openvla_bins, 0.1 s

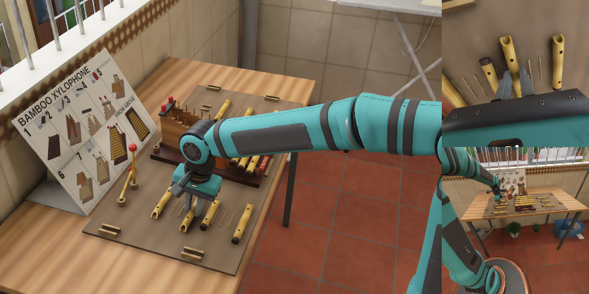R -71 159 1179, -13 76 63, -93 -31 18, 17. Camera 1646, 0 -80 -60

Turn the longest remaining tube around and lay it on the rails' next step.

129 117 126 128 127 126 0
